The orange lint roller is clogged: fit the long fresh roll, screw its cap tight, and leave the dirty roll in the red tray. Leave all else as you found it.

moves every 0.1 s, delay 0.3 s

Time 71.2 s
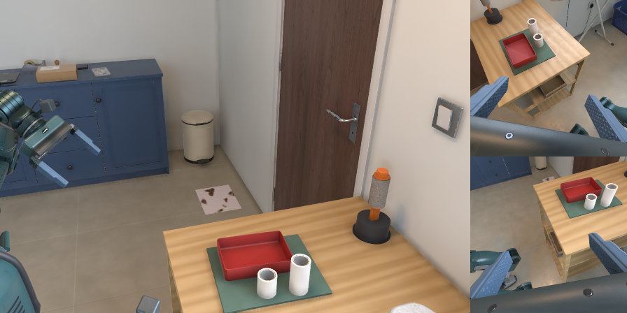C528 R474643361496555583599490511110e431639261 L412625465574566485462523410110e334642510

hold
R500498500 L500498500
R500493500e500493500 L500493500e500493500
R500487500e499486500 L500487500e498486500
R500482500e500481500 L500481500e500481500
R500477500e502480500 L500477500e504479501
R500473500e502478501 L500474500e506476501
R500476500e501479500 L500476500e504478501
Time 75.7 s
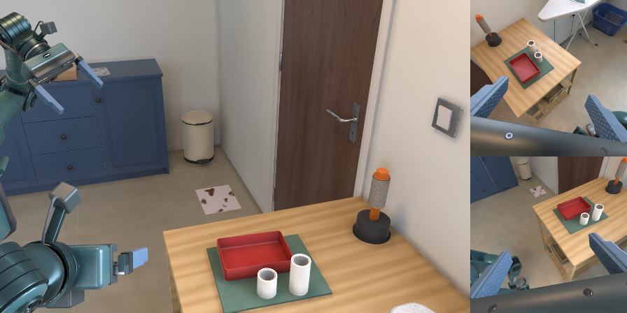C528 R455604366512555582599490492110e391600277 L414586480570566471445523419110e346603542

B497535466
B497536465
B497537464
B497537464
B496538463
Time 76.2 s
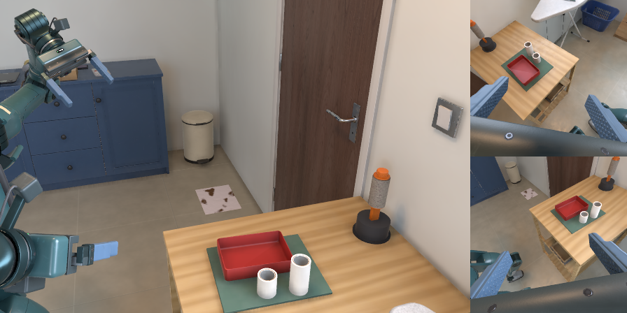C528 R443604372522555580597490480110e369600291 L416586490565566463436523427110e357603559

B496539462
B497540461
B497540461
B497541461
B497541461
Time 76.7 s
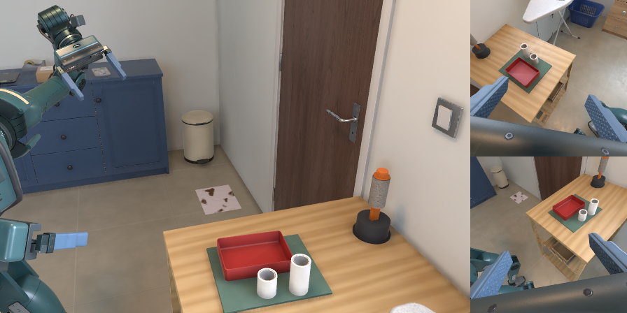C528 R430604379533555576594490466110e346600310 L421586500560566454426523436110e372603577

B496541461
B496541461
B497541461
B497540461
B497540461
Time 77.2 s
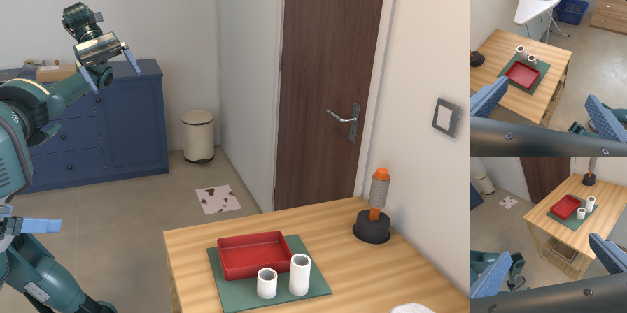C528 R419604389544555570588490453110e325600334 L427586510552566446418523448110e391603594

B497540461
B497540462
B496539463
B496538463
B497537464
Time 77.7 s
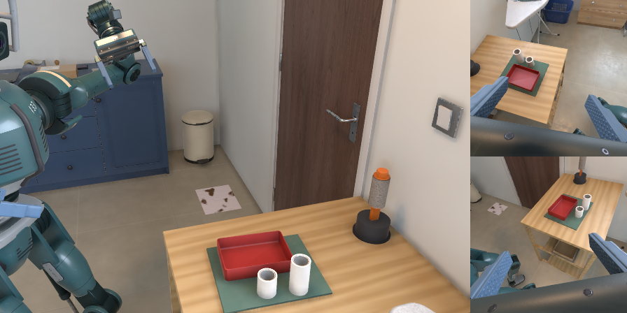C528 R409604401554555563580490440110e308600360 L435586519544566439411523461110e411603607

B497536465
B497535466
B497534467
B497533468
B497532469
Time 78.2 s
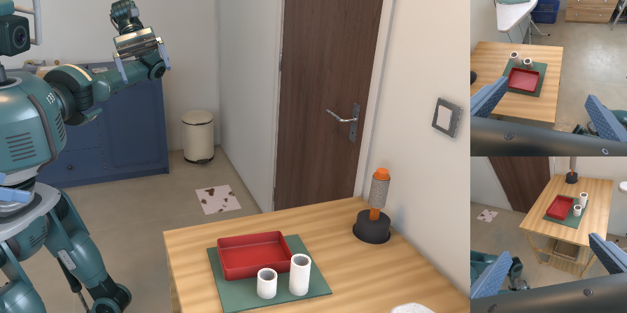C528 R401604413562555555571490430110e295600385 L443586527535566433406523473110e431603616

B497531470
B498529472
B498528474
B497526475
B497524476
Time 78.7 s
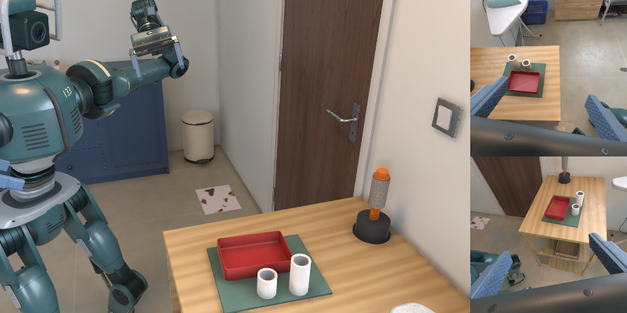C528 R396604424568555547562490422110e288600409 L451586532527566430404523485110e449603622

B498522478
B498521480
B498519482
B498517483
B499515485
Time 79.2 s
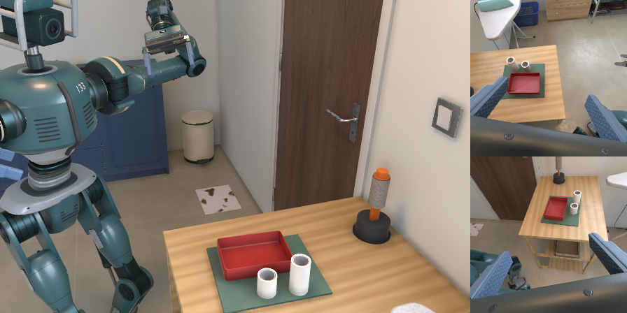C528 R392604432572555541555490417110e284600426 L457586535520566428403523493110e463603625

B499514487
B499512489
B499509491
B499507493
B499505495
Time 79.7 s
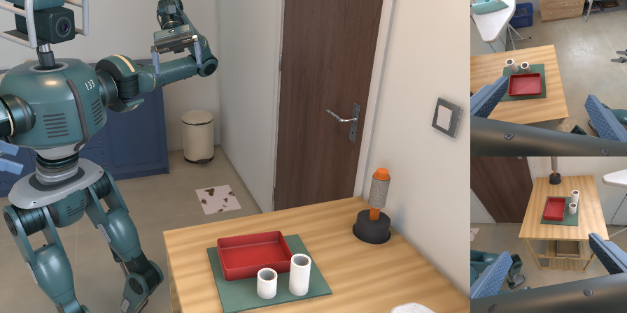C528 R391604438575555537550490414110e282600438 L462586537516566427403523499110e472603627

hold
B500501499
hold
B500502499
B499503498
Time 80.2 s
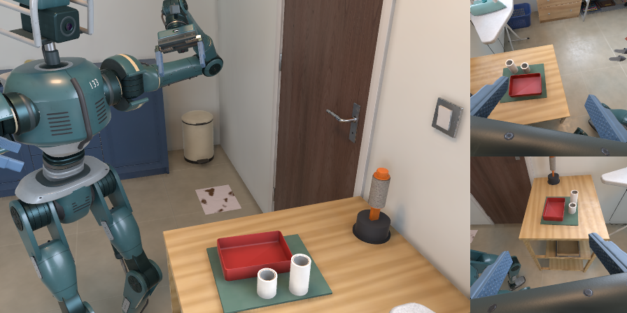C528 R391604440575556535548490413110e282600441 L463586538515566426403523501110e475603627

B499504496
B500504495
B500505495
B499506495
B499507494
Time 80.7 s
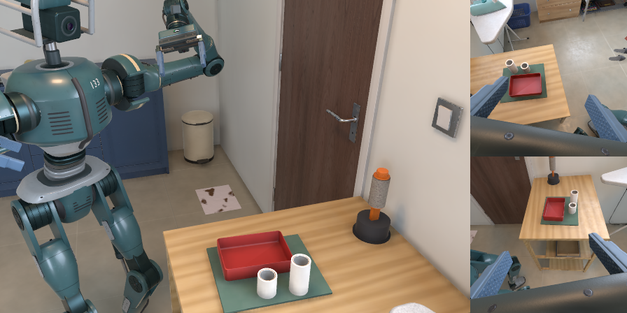C528 R390604441576555535547490412110e281600443 L464586538514566426403523502110e476603627

B499507493
B499508492
B499508492
B499509491
B499510491
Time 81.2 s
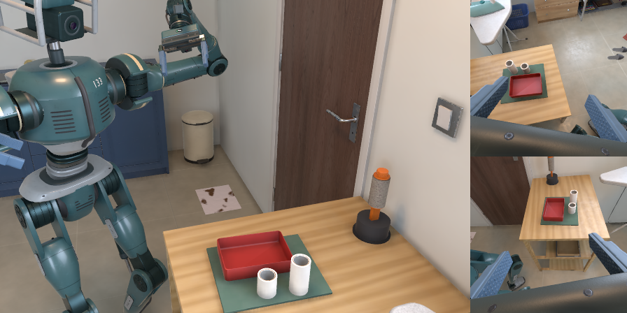C528 R390604443576555533545490411110e281600448 L465586538512566426403523504110e480603628

B499510490
B499510490
B499510490
B499511490
B499511489
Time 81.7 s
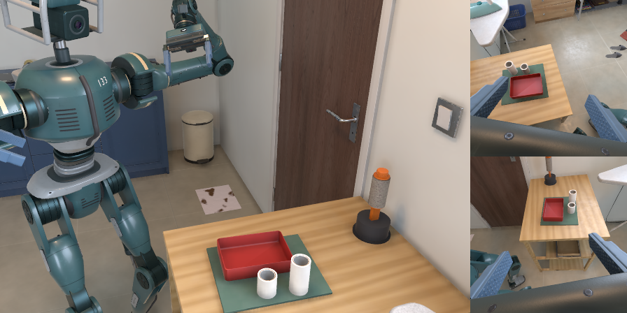C528 R389604447578556530542490410110e280600456 L468586539510566425403523507110e486603628

B499511489
B499511490
B499510490
B499510490
B499510491
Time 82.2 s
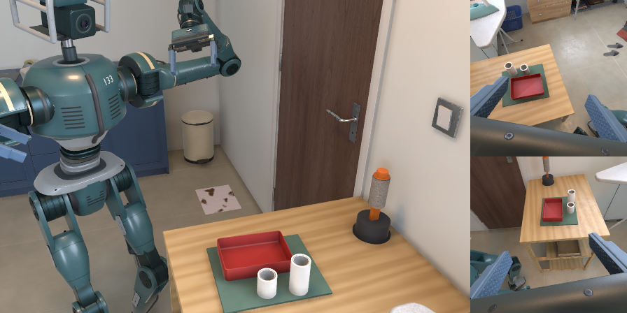C528 R389604451579555527539490408110e281600464 L471586540507566425403523511110e493603628

B499509491
B499509491
B499508492
B499508493
B499507493
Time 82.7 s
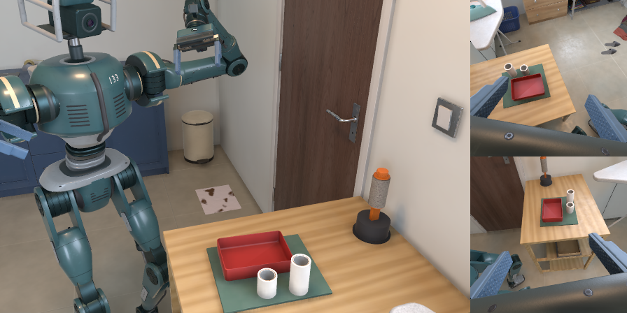C528 R388604454580556524535490407110e281600472 L474586541504566425404523515110e499603628

B499506494
B499505495
B499505496
B500504496
B500503497
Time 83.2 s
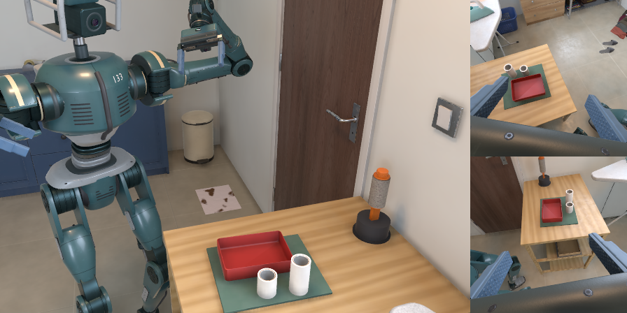C528 R388604457580556522533490406110e281600477 L476586541502566425404523517110e503603627

B500502498
hold
hold
hold
hold
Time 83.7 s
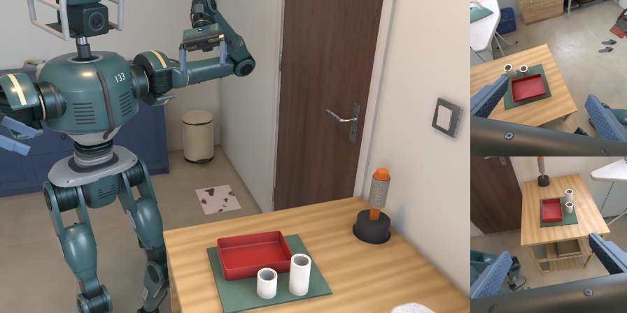C528 R388604458580555521532490406110e281600479 L477586541501566425404523518110e504603627

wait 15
B499502497
B498506491
B496511484
B495516478
B493520472
B492523467
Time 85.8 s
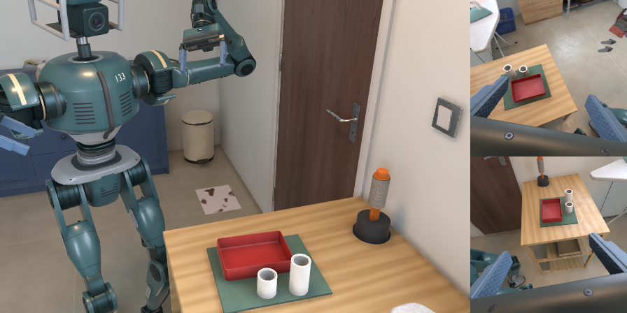C528 R387604460581555520530490405110e280600484 L477586541500566425405523520110e507603626

B491526462
B490530457
B490533453
B489535450
B489536448
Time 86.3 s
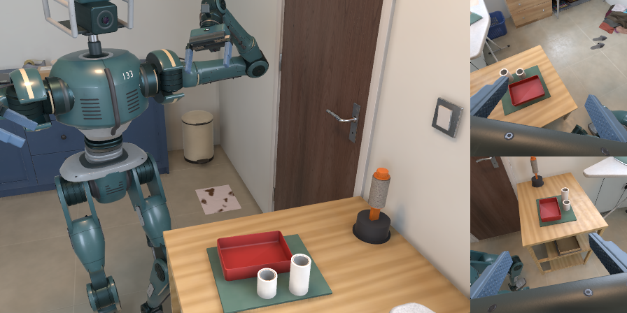C528 R381604471583555510518490402110e278600509 L480586541491566425408523531110e522603621

B488537446
B488538445
B488539445
B488539446
B488537447
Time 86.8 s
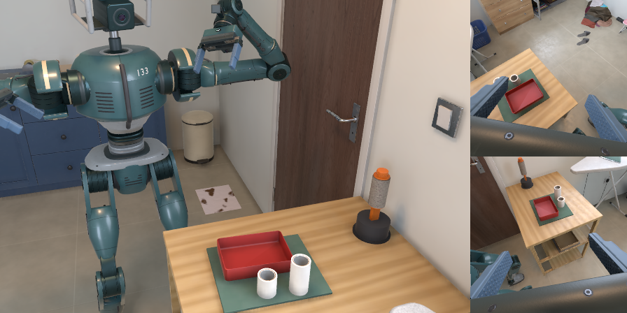C528 R375604490583555494499490400110e281600548 L486586539476566429416523549110e542603610

B489535449
B490533452
B490531455
B491528460
B492525465
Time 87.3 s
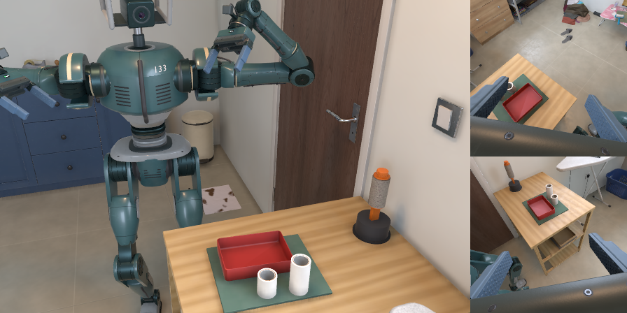C528 R372604510580555477479490403110e292600585 L491586536463566435427523565110e560603594

B493521470
B494517475
B495512482
B497508488
hold
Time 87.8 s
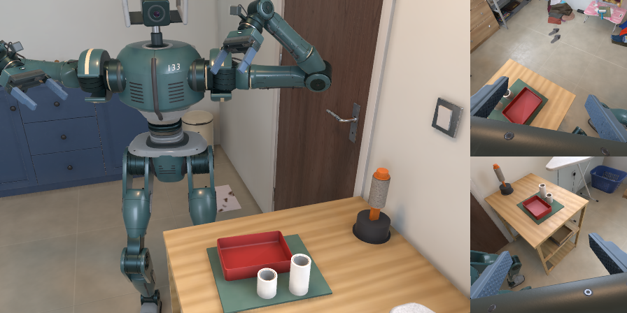C528 R373604524576555466466490406110e303600608 L494586533454566440436523574110e569603583

hold
hold
hold
hold
hold
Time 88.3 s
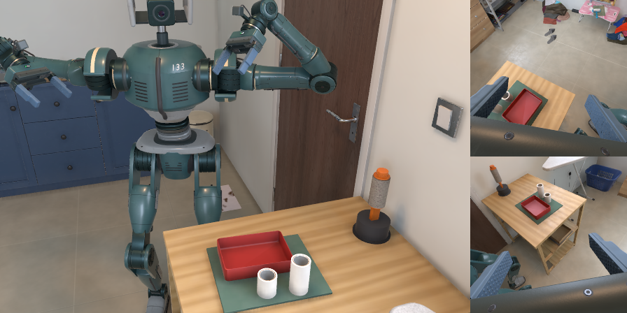C528 R373604527575556464463490407110e304600611 L494586533452566442439523576110e571603581

hold
L508505499501502498500
L518510499502504496494
L529516498502506495500
L536520497503507493493
L541523497504508492500
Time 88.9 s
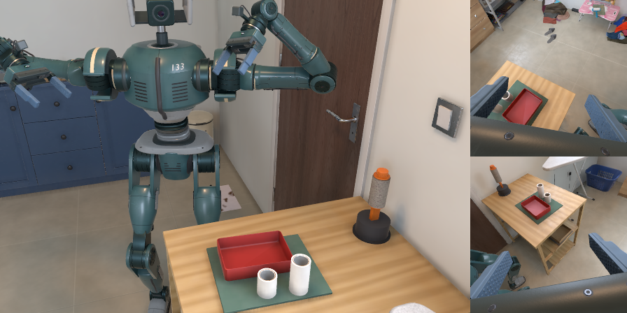C528 R373604527575555464463490407110e304600611 L497587533453567443441523577110e572604586

L544524496504509491496
L546525496504510490500
L546525496504510490495
L546525496504510490500e499500506
L546525496504510490496
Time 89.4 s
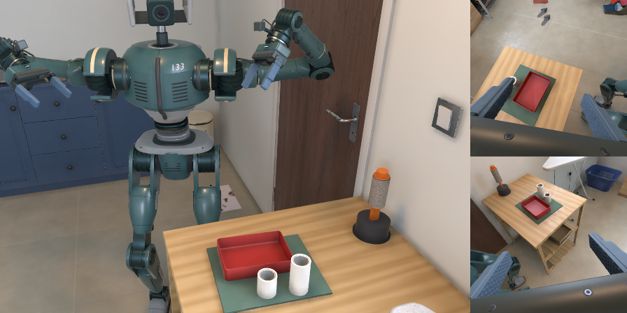C528 R373604527575555464463490407110e304600611 L518599531455577455456525586097e572600611

L546525496505509490500
L546525496505509490496
L545525495504510490500
L546525495504510490496
L546524495504510490500
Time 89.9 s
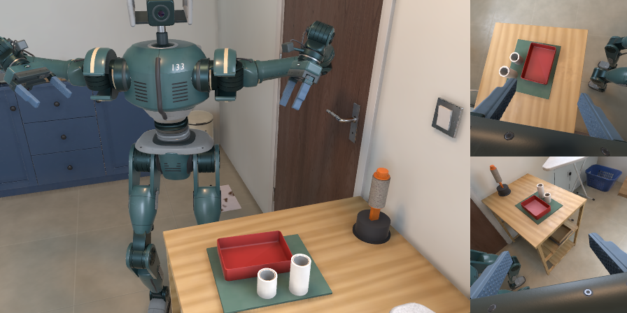C528 R373604527575555464463490407110e304600611 L543613530462587469477523594084e571599613

L546524495504510490496
L546525495504510489500
L547525494504509489496
L547524494504509490500
L547524494504510490495
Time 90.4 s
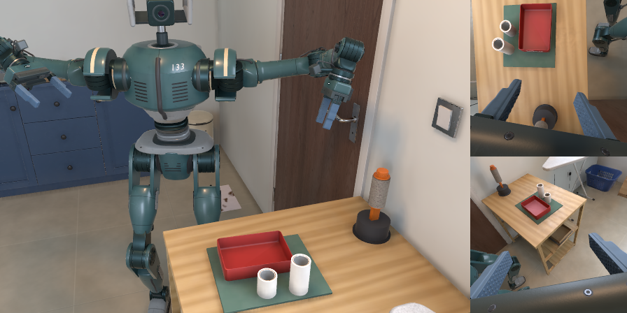C528 R373604527575555464463490407110e304600611 L568626528474595483499518598076e572600607

L547524494504510490500
L546524494504509490497
L542522494504508491500
L538519494503507492500
L529515495502506493500
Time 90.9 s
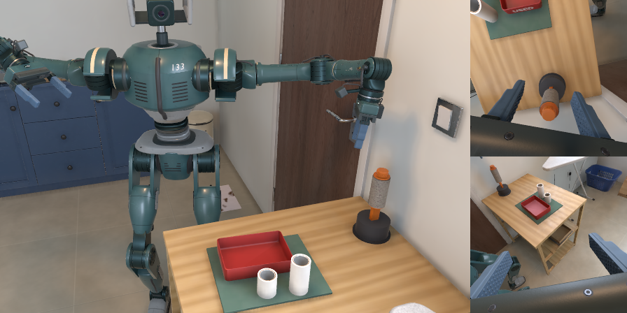C528 R373604527575555464463490407110e304600611 L594640526488599494519508598064e573605595

L520510496501504495500
L510505497
hold
L500500499500500499500
hold
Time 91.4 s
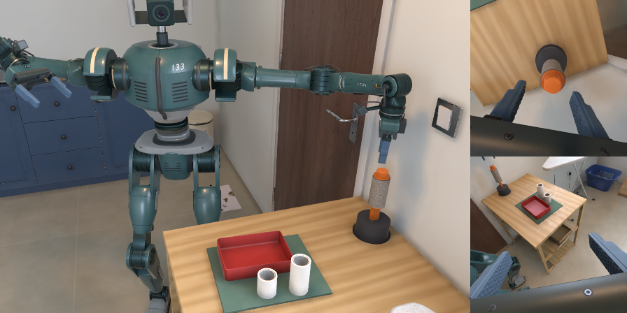C528 R373604527575555464463490407110e304600611 L610648525499600500530500596064e572609587

L500501500500500500491
L502509502
L504517505500500500488
L504523505
L503524503500500499497
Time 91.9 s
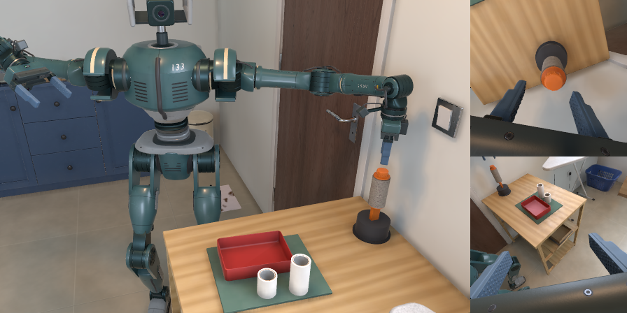C528 R373604527575555464463490407110e304600611 L611649525500600500530500595055e572609588

L501521501
L500514500
L500507500
hold
hold
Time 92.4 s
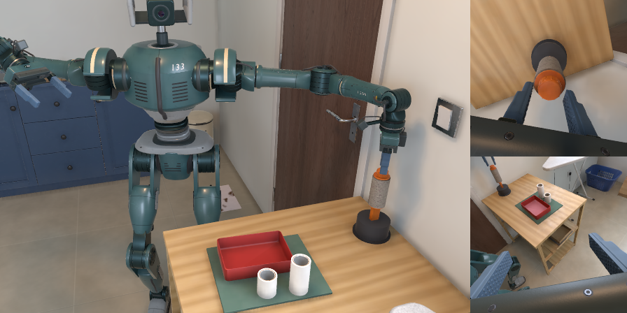C528 R373604527575555464463490407110e304600611 L612660526500600500530500595044e573609590

L500499500500500500480
hold
L500500500
hold
hold
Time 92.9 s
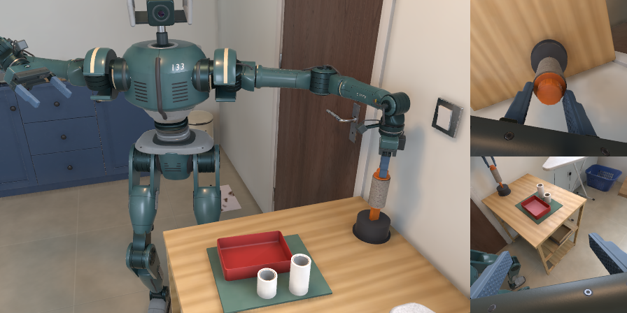C528 R373604527575555464463490407110e304600611 L612661526500600500530500595038e573609591

hold
L500500500500478501500
L500500500500455500500
L500500499500446500500
L500500499499445500500
L500500499499445500500
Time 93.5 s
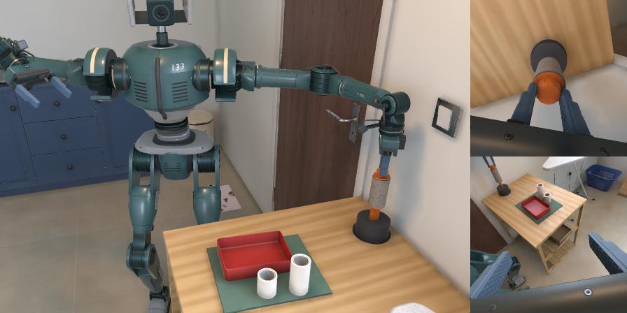C528 R373604527575555464463490407110e304600611 L612661527500600500518500598033e573609590

L500500499500445500500
L500500499500446500500
L500500500500446500500
L500500500499445500500
L500500500500445500500
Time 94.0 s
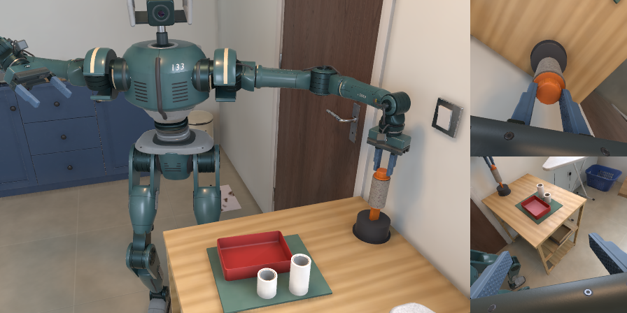C528 R373604527575555464463490407110e304600611 L612661526500600501419500559033e573609590

L500500500500445500500
L500500500500449500515
L500501500500467500509
L500501500500490500500
L500500500500518500500
